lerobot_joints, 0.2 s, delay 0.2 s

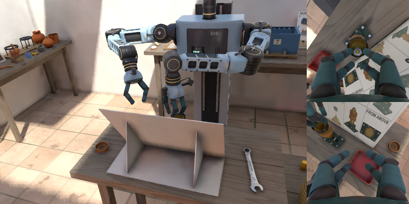R joints 20 86 -20 133 -99 57 -80, 450 -247 958, 47 33 -82, 58 -82 0, 36, tips 19 -26 131, 19 26 131, -19 26 131, -19 -26 131. L joints 83 -2 -77 66 -101 99 112, 491 -66 944, 0 0 -100, 69 72 0, 22, tips 18 19 131, 19 -20 131, -19 -15 130, -19 14 129. Torso joints 660. Base. Camera 1336 197 1503, -80 -34 -50, -34 94 -9
{"right_j1.pos": 19.5, "right_j2.pos": 86.4, "right_j3.pos": -20.4, "right_j4.pos": 132.7, "right_j5.pos": -99.2, "right_j6.pos": 56.9, "right_j7.pos": -79.6, "right_grip.pos": 32, "right_thumb_x.pos": 18.6, "right_thumb_y.pos": -26.0, "right_thumb_z.pos": 131.3, "right_index_x.pos": 18.6, "right_index_y.pos": 26.2, "right_index_z.pos": 131.3, "right_middle_x.pos": -18.6, "right_middle_y.pos": 25.8, "right_middle_z.pos": 131.3, "right_ring_x.pos": -18.6, "right_ring_y.pos": -26.2, "right_ring_z.pos": 131.3, "left_j1.pos": 83.5, "left_j2.pos": -1.8, "left_j3.pos": -77.3, "left_j4.pos": 65.8, "left_j5.pos": -101.2, "left_j6.pos": 98.8, "left_j7.pos": 112.1, "left_grip.pos": 20, "left_thumb_x.pos": 18.2, "left_thumb_y.pos": 18.9, "left_thumb_z.pos": 130.6, "left_index_x.pos": 18.6, "left_index_y.pos": -19.6, "left_index_z.pos": 131.4, "left_middle_x.pos": -18.6, "left_middle_y.pos": -15.2, "left_middle_z.pos": 129.7, "left_ring_x.pos": -18.6, "left_ring_y.pos": 13.9, "left_ring_z.pos": 129.4, "t1.pos": 660.3, "forward.pos": 0.0, "left.pos": 0.0, "turn_left.pos": 0.0}

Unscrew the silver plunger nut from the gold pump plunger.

{"right_j1.pos": 19.5, "right_j2.pos": 86.3, "right_j3.pos": -20.4, "right_j4.pos": 132.7, "right_j5.pos": -99.2, "right_j6.pos": 57.0, "right_j7.pos": -79.6, "right_grip.pos": 32, "right_thumb_x.pos": 18.6, "right_thumb_y.pos": -26.0, "right_thumb_z.pos": 131.3, "right_index_x.pos": 18.6, "right_index_y.pos": 25.8, "right_index_z.pos": 131.3, "right_middle_x.pos": -18.6, "right_middle_y.pos": 25.9, "right_middle_z.pos": 131.3, "right_ring_x.pos": -18.6, "right_ring_y.pos": -25.7, "right_ring_z.pos": 131.3, "left_j1.pos": 84.9, "left_j2.pos": -0.4, "left_j3.pos": -80.1, "left_j4.pos": 71.2, "left_j5.pos": -98.1, "left_j6.pos": 97.6, "left_j7.pos": 51.8, "left_grip.pos": 21, "left_thumb_x.pos": 18.2, "left_thumb_y.pos": 19.8, "left_thumb_z.pos": 130.6, "left_index_x.pos": 18.6, "left_index_y.pos": -19.4, "left_index_z.pos": 131.3, "left_middle_x.pos": -18.6, "left_middle_y.pos": -19.2, "left_middle_z.pos": 130.7, "left_ring_x.pos": -18.6, "left_ring_y.pos": 18.8, "left_ring_z.pos": 130.4, "t1.pos": 660.3, "forward.pos": 0.0, "left.pos": 0.1, "turn_left.pos": 0.0}
